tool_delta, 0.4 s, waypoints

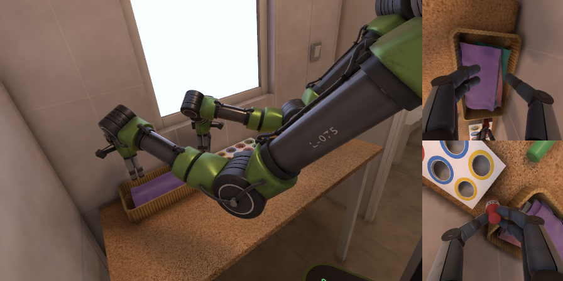R -73 420 740, 0 100 0, -23 0 -97, 12, tips 0 -14 144, 12 16 146, -12 14 146. L -315 371 573, -10 98 16, -52 -19 83, 42, tips 0 30 145, 12 -29 147, -12 -29 147. Base. Camera 517, -6 45 89, 99 13 0

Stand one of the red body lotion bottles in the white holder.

R500500453500500500488t500508497i500492498m500495499 L500509455500500500499t500500500i500500500m500500500 B500500500
